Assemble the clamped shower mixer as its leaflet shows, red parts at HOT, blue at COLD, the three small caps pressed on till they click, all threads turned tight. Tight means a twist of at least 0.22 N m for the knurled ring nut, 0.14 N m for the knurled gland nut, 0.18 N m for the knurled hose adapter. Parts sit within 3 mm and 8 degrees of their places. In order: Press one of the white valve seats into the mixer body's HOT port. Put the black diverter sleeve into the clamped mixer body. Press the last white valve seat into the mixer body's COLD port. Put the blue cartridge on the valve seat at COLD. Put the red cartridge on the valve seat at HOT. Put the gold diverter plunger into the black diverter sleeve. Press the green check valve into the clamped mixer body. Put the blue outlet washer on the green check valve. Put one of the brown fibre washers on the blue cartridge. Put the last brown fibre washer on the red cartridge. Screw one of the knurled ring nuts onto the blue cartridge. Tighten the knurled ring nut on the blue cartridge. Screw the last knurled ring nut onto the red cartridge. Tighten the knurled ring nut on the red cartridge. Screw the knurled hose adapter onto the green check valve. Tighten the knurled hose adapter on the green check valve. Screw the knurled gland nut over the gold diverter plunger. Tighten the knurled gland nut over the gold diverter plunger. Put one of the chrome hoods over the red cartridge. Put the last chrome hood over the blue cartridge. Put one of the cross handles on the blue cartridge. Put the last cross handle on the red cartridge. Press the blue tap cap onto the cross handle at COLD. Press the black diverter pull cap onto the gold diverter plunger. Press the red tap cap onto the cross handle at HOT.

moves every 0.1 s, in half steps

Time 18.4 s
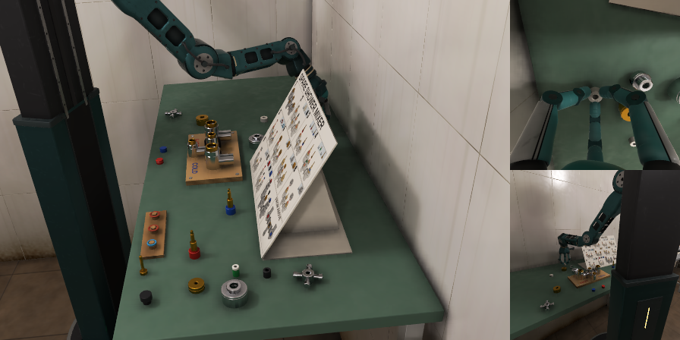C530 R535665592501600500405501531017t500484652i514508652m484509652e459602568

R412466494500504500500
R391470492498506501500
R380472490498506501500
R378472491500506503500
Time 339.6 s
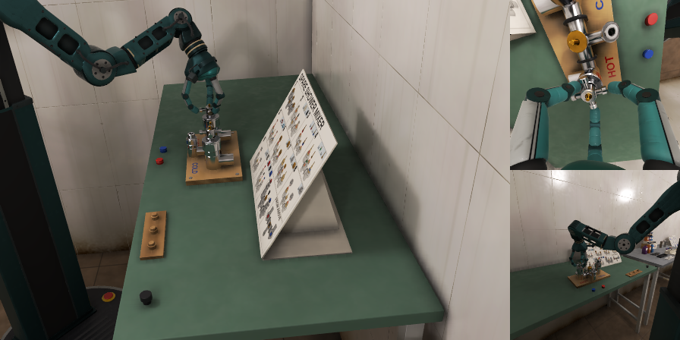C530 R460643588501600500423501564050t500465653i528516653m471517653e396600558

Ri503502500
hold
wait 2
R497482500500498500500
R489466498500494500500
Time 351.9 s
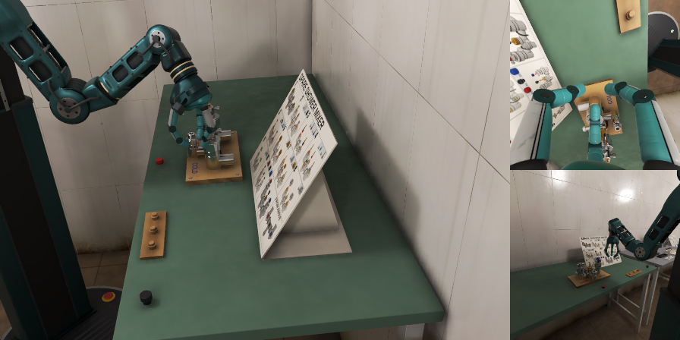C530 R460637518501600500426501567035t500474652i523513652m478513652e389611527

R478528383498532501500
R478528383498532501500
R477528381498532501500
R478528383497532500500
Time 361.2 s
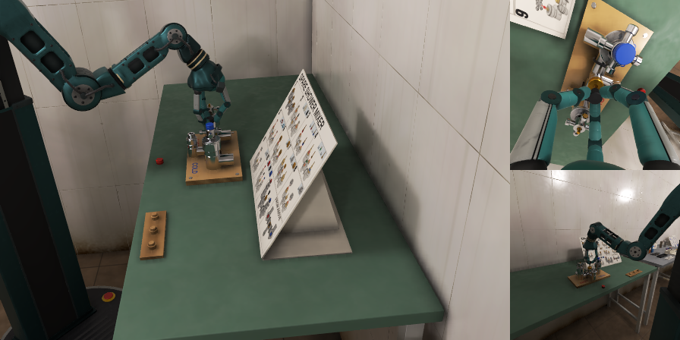C530 R465643567501600501400501501016t500484651i514508651m486508651e390609541

R499518498
hold
hold
R499508498
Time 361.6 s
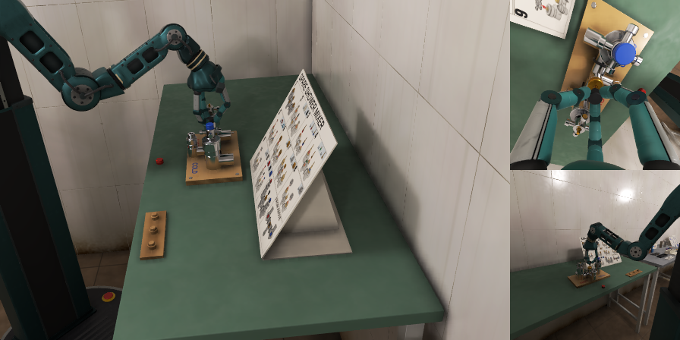C530 R464644567501600501400501502016t500484651i514508651m486508651e390609541

R499500498
R500496500
R500494500
hold
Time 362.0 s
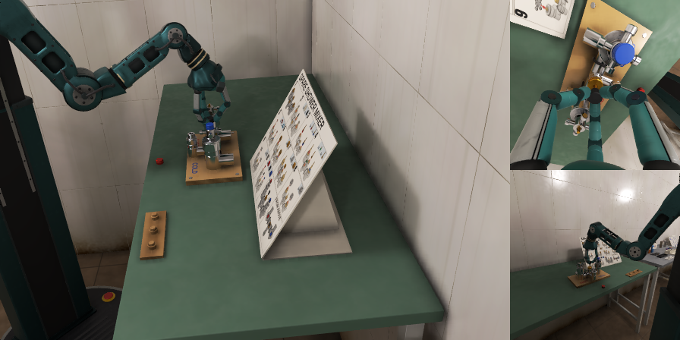C530 R464643567500600501400500502016t500484651i514508651m487508651e390609541

hold
hold
Rt500514493i482489490m517490490
R500498500t500501500i499500500m501500500
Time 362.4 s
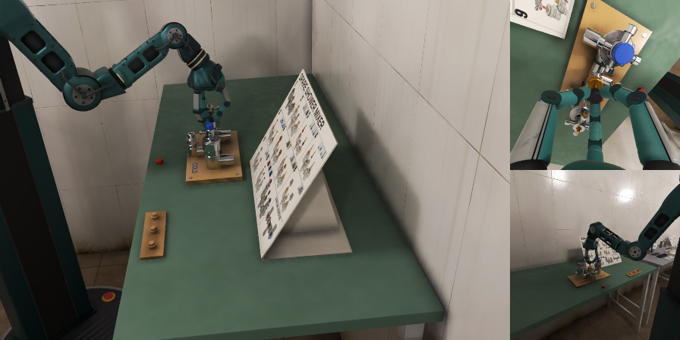C530 R464643567500600501400500502016t500483651i515509652m486508651e390609541

Rt500499500i501500500m499500500
Rt500499500m499500500
Rt500498499i501501499m499500499
Rt500498499i502501499m499501499
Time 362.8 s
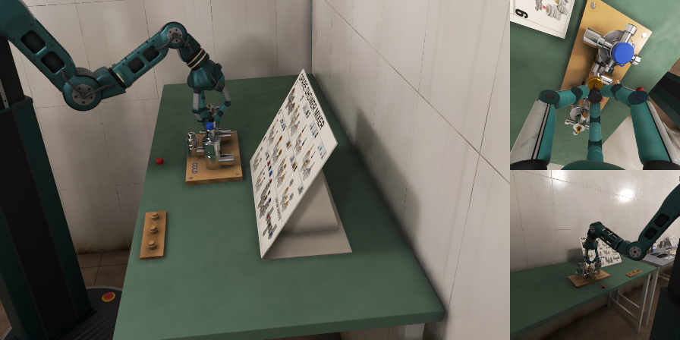C530 R464643567500600501400500502022t500480651i517510652m484509652e391608541

Rt500497499i503502499m497501499
Ri502501500
Rt500498501i502501501m497502501
Rt500498501i502501501m497502501
Rt500498501
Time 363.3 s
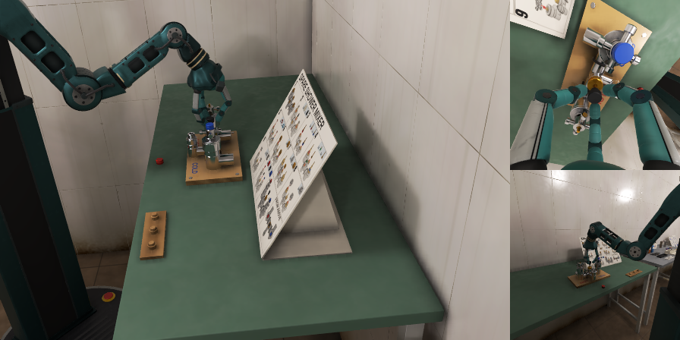C530 R464643567500600501400500502030t500477652i520512652m480512652e391608541

Rm498501501
Rt500499501i501501500
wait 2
R499486498t500499500m499500500
R494470499
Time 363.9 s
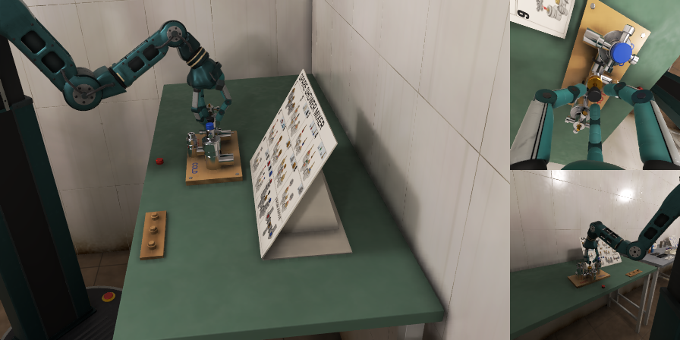C530 R464641567500600501400500502032t500475653i521512652m479512652e391608541

R479462498500502500500i501500500
R460468496498506501500
R439490494498508501500
R424514493498510501500
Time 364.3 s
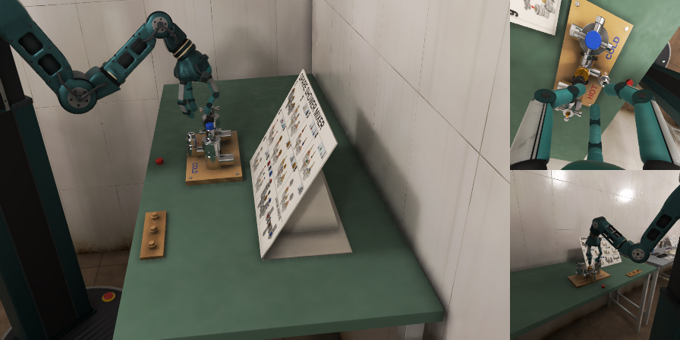C530 R454636566500600501400500506034t500475652i522513652m478513652e387610541

R420538491500510503500
R424554493501510502500
R428564492500508500500
R432566494498508501500
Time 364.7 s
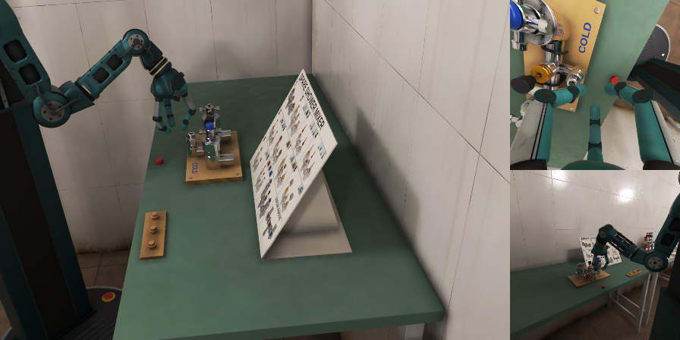C530 R438648564500600500401500513034t500475652i522513652m478513652e371616535

R437564494498506501500
R445560495500504500500
R458548496500504500500
R473532497
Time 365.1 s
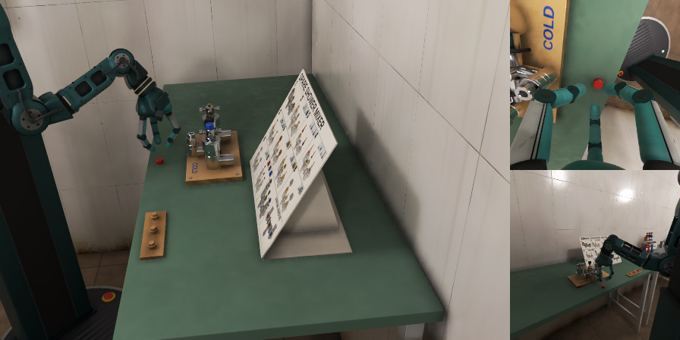C530 R427660563500600500401500517034t500475652i522513652m478513652e359618528

R486516498
hold
hold
hold
